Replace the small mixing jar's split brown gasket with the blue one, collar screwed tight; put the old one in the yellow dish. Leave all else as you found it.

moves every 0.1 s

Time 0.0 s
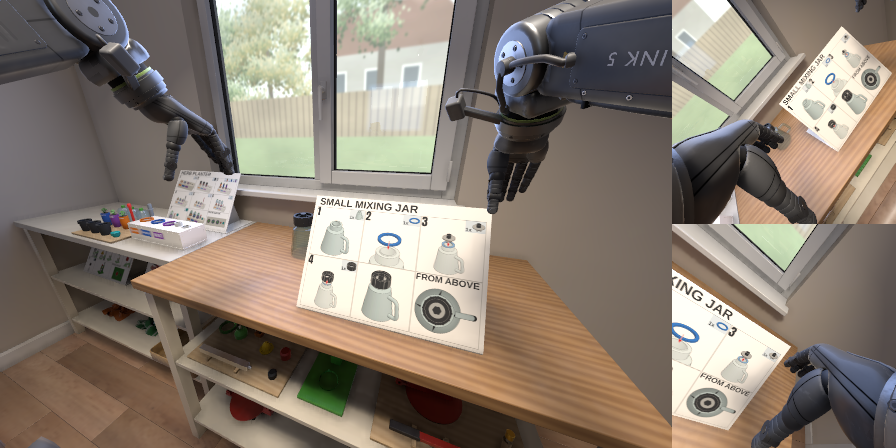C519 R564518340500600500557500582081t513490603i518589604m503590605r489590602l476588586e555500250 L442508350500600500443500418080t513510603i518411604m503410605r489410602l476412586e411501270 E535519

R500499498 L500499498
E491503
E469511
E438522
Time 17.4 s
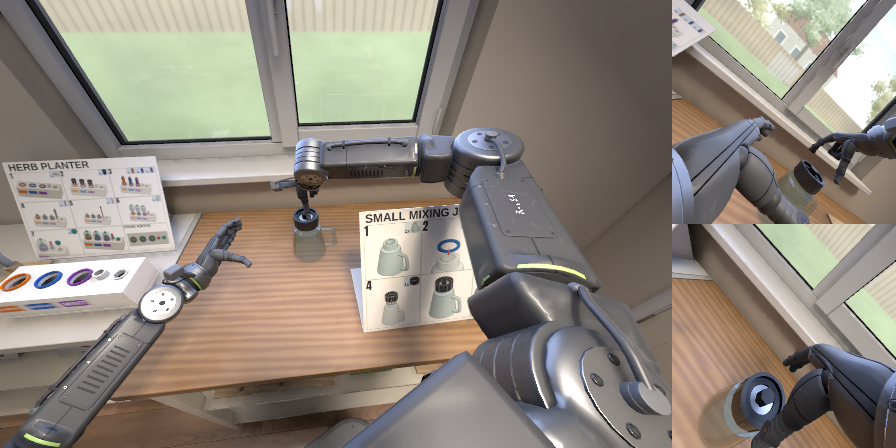C542 R478594376500600500471500596081t513489603i520589604m505590605r491534556l482532550e559542336 L448598347590506544543507410080t513531589i518390589m503389591r489389588l474395570e401602235 E471543

L538538550495496498500
L535535546e551511543
L532531541496496500500e547505538
L525525532496497500500
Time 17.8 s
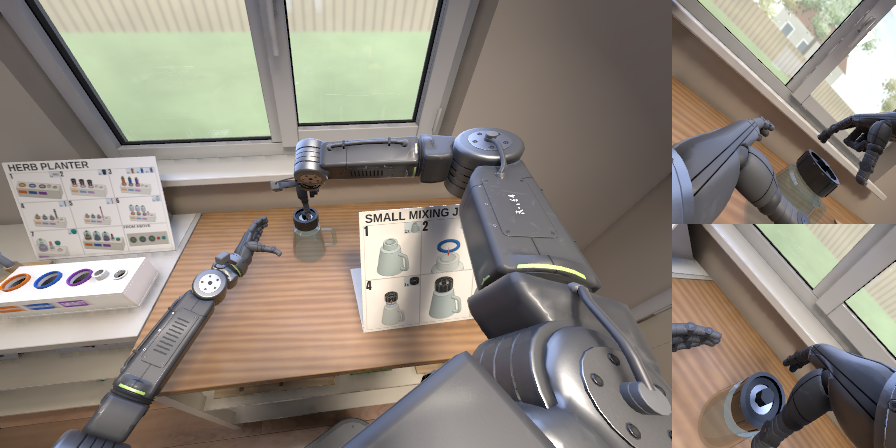C542 R478594376500600500471500596081t513489603i520589604m505590605r491534556l482532550e559542336 L460608363589506546546503411080t513531589i518390589m503389591r489389588l474395570e417607249 E471543

L519518523
L511511513
hold
L501503501499499500500
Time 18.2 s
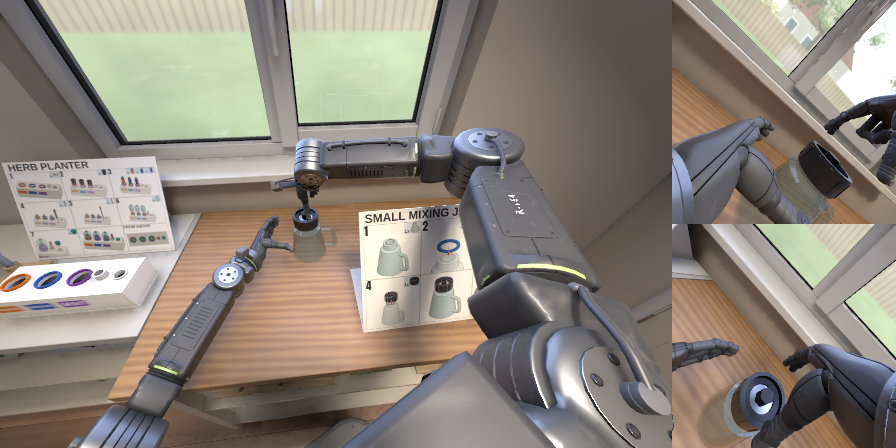C542 R478594376500600500471500596081t513489603i520589604m505590605r491534556l482532550e559542336 L464613369588507547547501412080t513531589i518390589m503389591r489389588l474395570e425608254 E471543

hold
hold
hold
hold
hold
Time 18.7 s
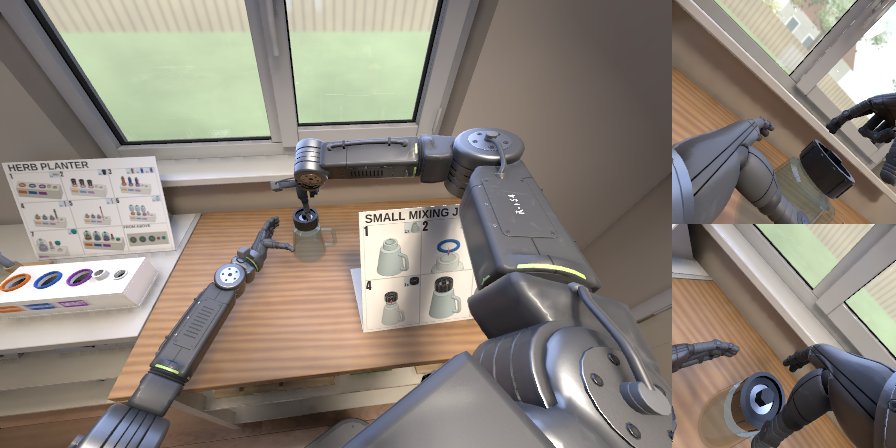C542 R478594376500600500471500596081t513489603i520589604m505590605r491534556l482532550e559542336 L464613369588507548548500412080t513531589i518390589m503389591r489389588l474395570e425607254 E471543

R499499498 L499497497
hold
hold
hold
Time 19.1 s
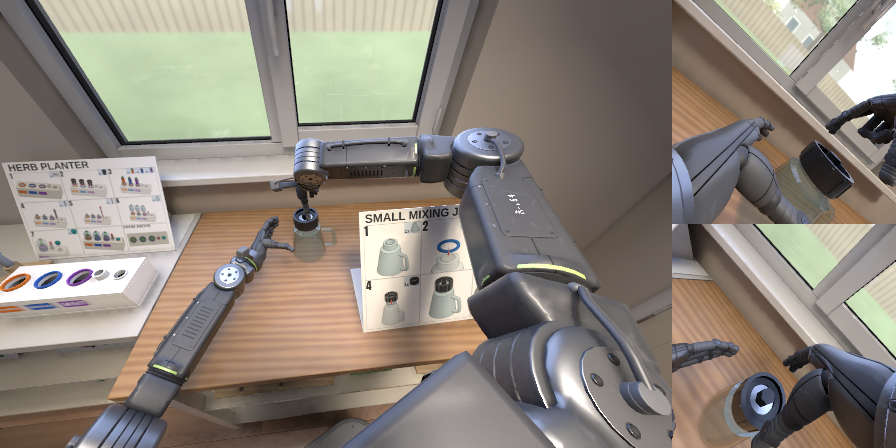C542 R478594376500600500471500596081t513489603i520589604m505590605r491534556l482532550e559542336 L464613369588507548548500412080t513531589i518390589m503389591r489389588l474395570e424607254 E471543

hold
R499500498500503500500 L509501503
R499501498500506500500 L518504508
R498503499500511500500e487497502 L528508514
R498505499500514500500e484491501 L532509517e538497520
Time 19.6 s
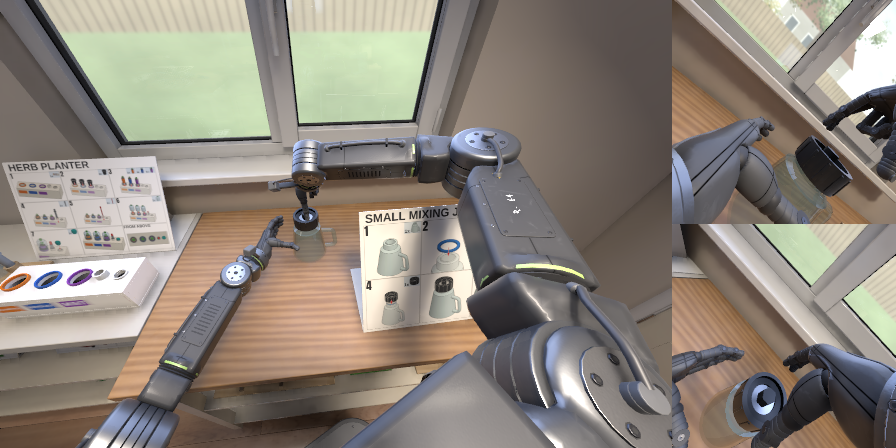C542 R478594376500600500477500597081t513489603i520589604m505590605r491534556l482532550e558542336 L469614371588507547547500412080t513531589i518390589m503389591r489389588l474395570e430608257 E471543

R498505499501516500500e481486501 L531509515e534494519
R498504498501515500500e482485500 L525507512e526492516
R498503498501512500500e484487500 Le516493511
R499502498500509500500 L507501503
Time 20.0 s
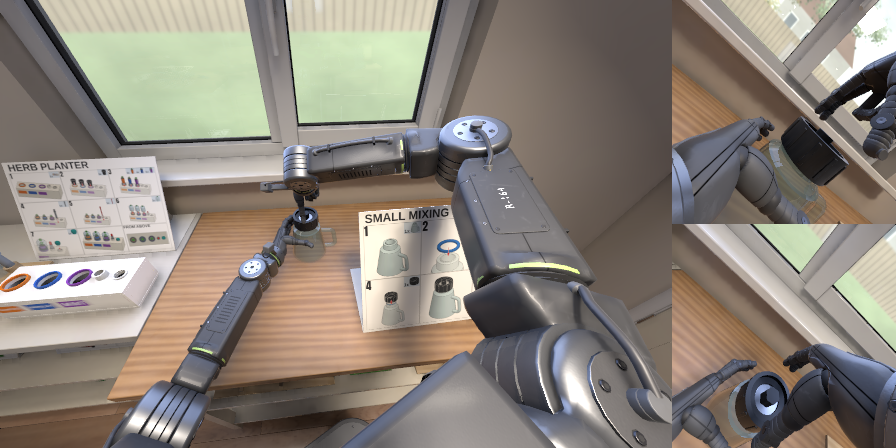C542 R477596376500600500493500600081t513489603i520589604m505590605r491534556l482532550e552537336 L477617376588507547547500412080t513531589i518390589m503389591r489389588l474395570e439606262 E471543

hold
hold
hold
hold
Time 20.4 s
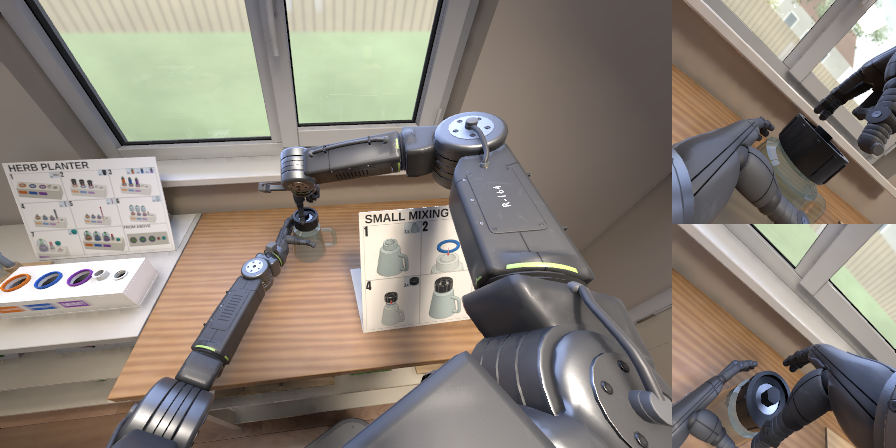C542 R477597376500600500497500600081t513489603i520589604m505590605r491534556l482532550e551536336 L478618377588507547548500412080t513531589i518390589m503389591r489389588l474395570e440606262 E471543

hold
R499502499500507499500e488493499 Lt500495505i500506505m500506505r500506505l501504505
R499504499500514499500e480490499 Lt500490508i500511509m500511509r500511509l502509509
R499506499500519499500e474486498 Lt500489508i500511509m500512509r500512509l502510510e497498502
R500507499501521499500e473486497 Lt500492505i500512508m500512508r500513508l501510509
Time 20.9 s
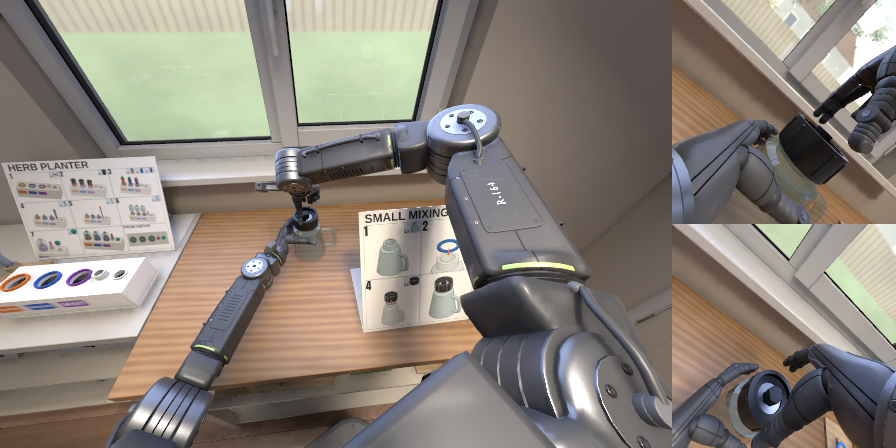C542 R477598376500600500509500600081t513489603i520589604m505590605r491534556l482532550e547533336 L478617377588507547548500412080t513523596i518399597m503399599r489399596l476403578e439605262 E471543

R500508499501522499500e471489497 L499499497t500495503i500513508m500512507r500513506l500510508
R500507499501522500500e471490496 Lt500497502i500514506m500512505r500513504l500510507e497497502
R500506498500522500500e470491496 L499499498t500495502i500512503m500512502r500511502l501509506
R500505498500522500500e470492495 Lt500494503i500509501m500512500r500502501l501500500
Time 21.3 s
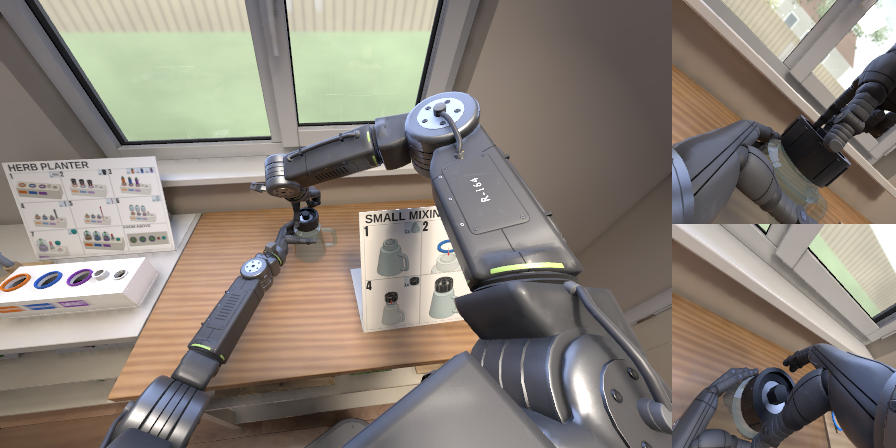C542 R477601376500600500532500595081t513489603i520589604m505590605r491534556l482532550e538530335 L478617377588507548548500412080t513517600i518415605m503414605r489414602l476413586e438605262 E471543

R500504498500522500500e470492494 L499499498t500492504i500494498m500512500l500498499
R500502499500521499500e471493493 Lt500496502i500497500m500501500r500501500l499500500e498498502
R500500499501516499500 L498499498t500488503i500511502m500504501r500502500l500501500
Re484495495 Lt501471503i500523502m500510500r500504501
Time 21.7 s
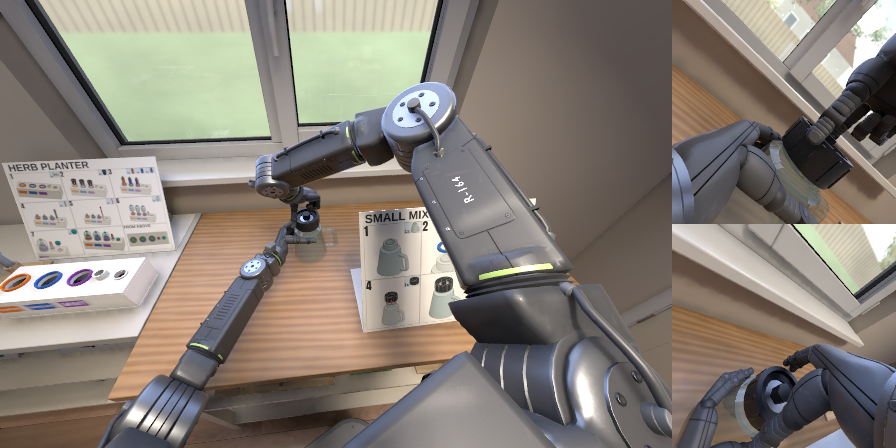C542 R477602376501600500553500585081t513489603i520589604m505590605r491534556l482532550e530527333 L477617377588507547548500412080t513513602i518417605m503416605r489414602l476414587e437605263 E471543

Lt502460501i499526500m500515499r500507501l500499499
R500500499500501500500 Lt501462501i499524500m500516499l500497499
L499499499500500500500t500464500i499525500
Lr501508501
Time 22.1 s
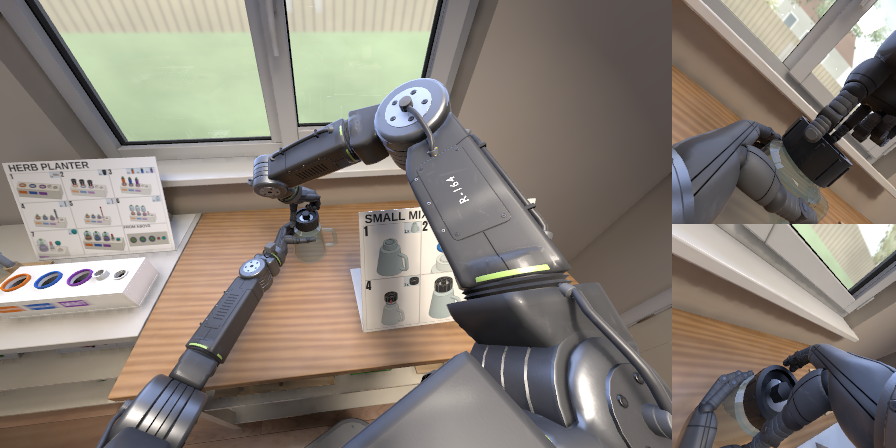C542 R477602376501600500556500583081t513489603i520589604m505590605r491534556l482532550e528526332 L477617376588507547547500412080t514509603i518418605m503416605r489414602l477411585e437605263 E471543

Ll500502501
hold
Rt500505501i500492501m500494500
R501500499t500511501i500486501m500489500 L499499499t498465500l500499499
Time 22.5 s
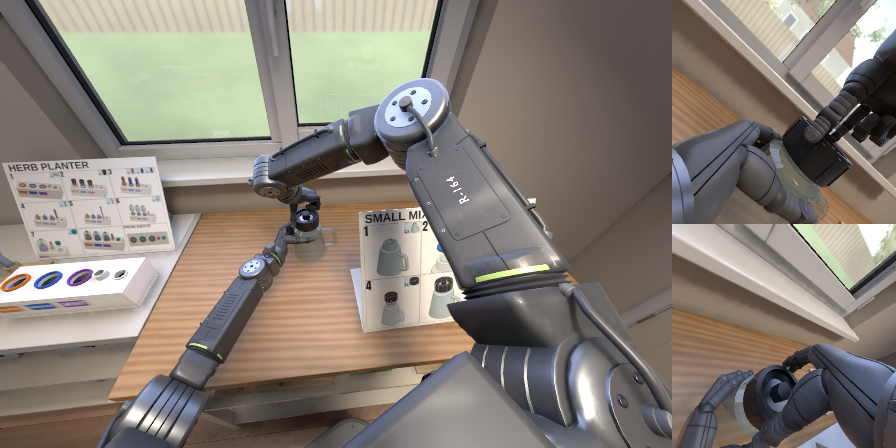C542 R477602376501600500556500583080t513492604i520584605m505586605r491534556l482532550e528526332 L477617376588507547547501412079t514509603i518418605m503416605r490414602l477413586e437605263 E471543

R502500499t500511501i500487500m500488500
R502501499i500501500m500497500
Rt500506501i499498501m500499500r500500499l500500499
R501500498t500519502i499491502m500494500r500500497l500500498
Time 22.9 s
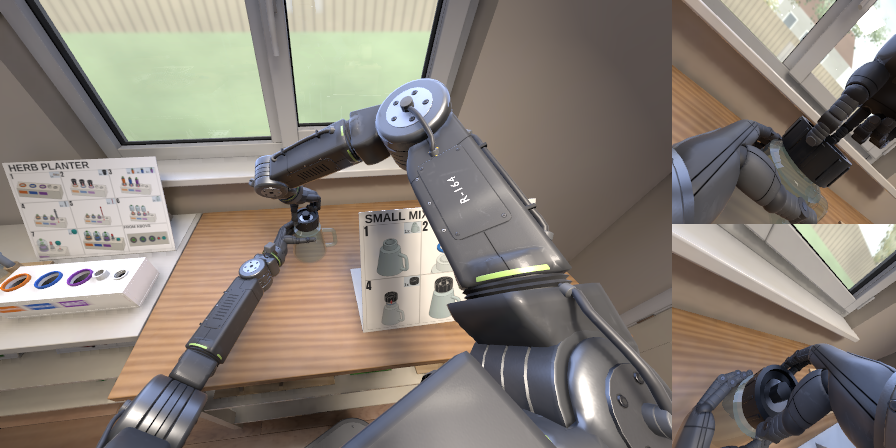C542 R478603376501600500556500583069t513500605i520581605m505581605r491534555l482533550e529526332 L477617376588507547547501412080t514510603i518418605m503416605r490414602l477412585e437605263 E471543

Rt501530499i499484501m500486499
Rl501500498 Lt498466501
R501501499500497500500t500530497i499483500m500485499r500500498l501500498
R501501499500491500500r500500498
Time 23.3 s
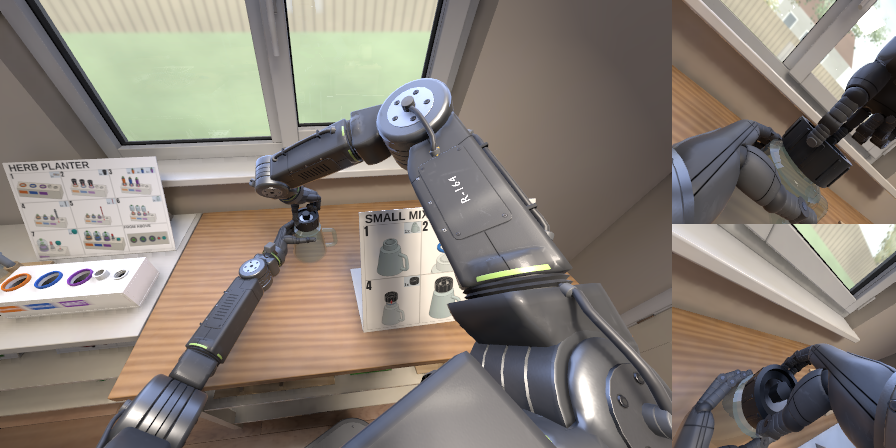C542 R478603376501600500555500584066t513501605i520579606m506579605r492533552l483533547e529526332 L477617377588507547547501412080t513510603i518418605m503416605r490414602l477412585e437605263 E471543

R500501499500483500500r500500498l500500498
R500500499500474500500i499484500r500500498l500500498e518495501
R500501499500463500500
R500501498500451500500r500500498l500501498e549513508
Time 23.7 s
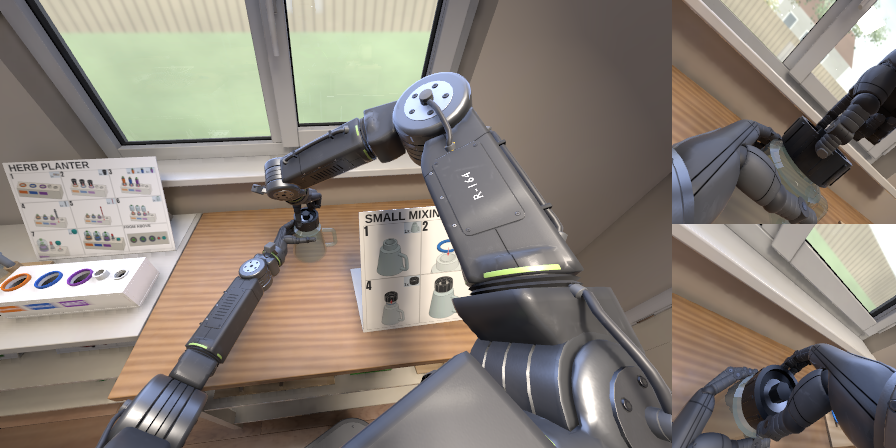C542 R478603377501600500528500596066t513501605i520579606m506579605r492533550l482533545e534524333 L477617377588507547547500412080t513510603i518418605m503416605r490414602l477412585e437605263 E471543

R500501498500442500500e564528510
R500500498500437501500e569537508
R501500499500435501500t502530498r500501499l500501499
R501500499500434501500
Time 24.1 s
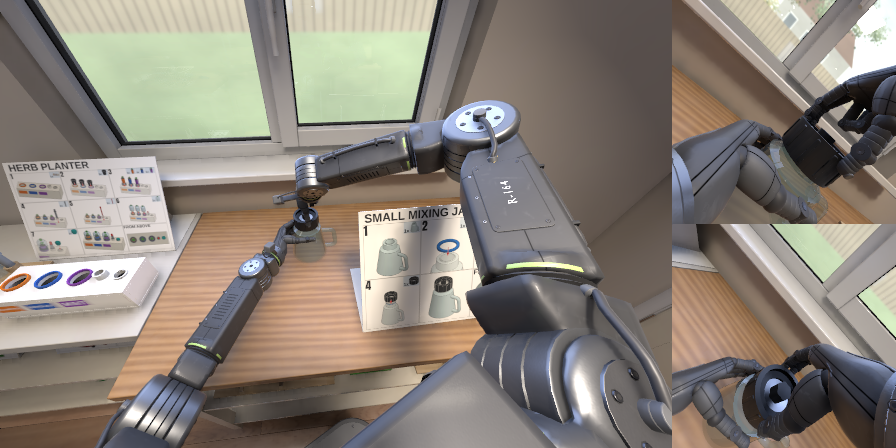C542 R477602376501600499461501592066t512501605i520579605m505580605r492534549l482534544e553533335 L477617377588507547547501412080t513510603i518418605m503416605r490414602l477412585e436604263 E471543

R500500499500434501500 Lt498467501r500509502
R500500499500435501500
R500500500500436502500r500501499l500501499
R499500500500436502500
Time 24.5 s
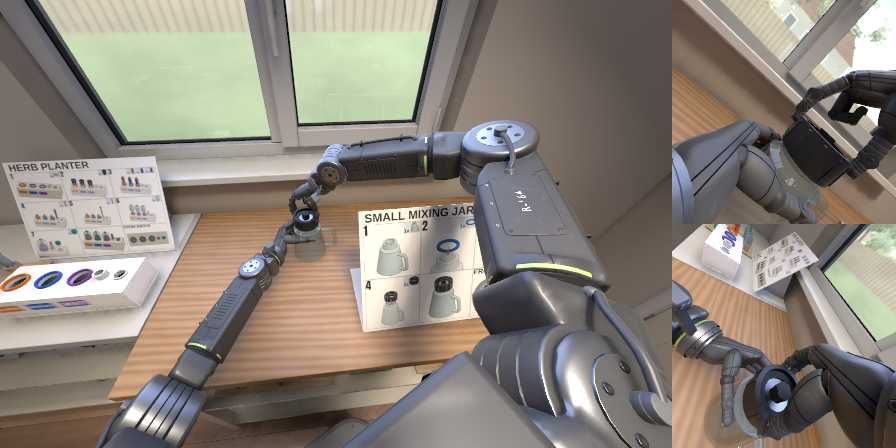C542 R478602376502600500410502544066t513502605i520580605m505580605r492535548l482535543e563539335 L477617377588507547547501412080t513510603i518418605m503416605r489414603l477412585e436604263 E471543

R499500500500435502500
R499500499500434502500
R499500499499433502500r499501499e457526509
R499500498499433502500e442516508 Lt497468501i500526500m501517500r501508501
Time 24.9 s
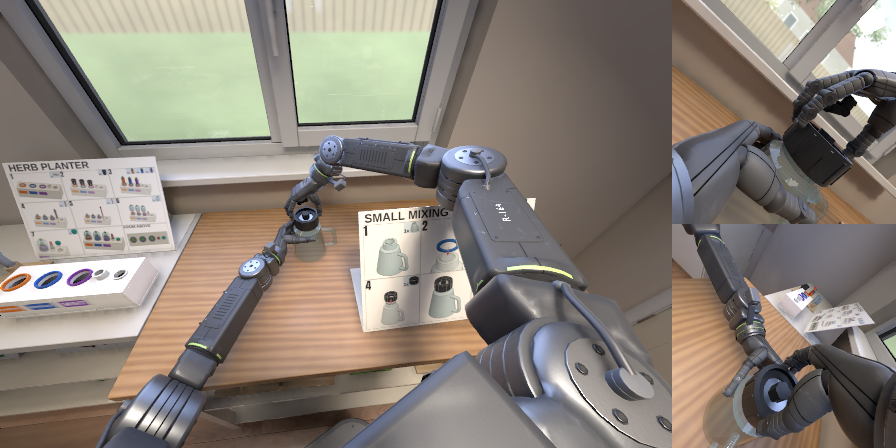C542 R478602377501600501403502474066t514502605i521579605m506580605r491535547l482535543e557549337 L477617377588507548548501412080t513510603i517418605m503416605r489414603l477412585e436605263 E471543

R498500498499442502500
R498500497499462502500e455503503
R498500497499480501500 Le499498502
hold
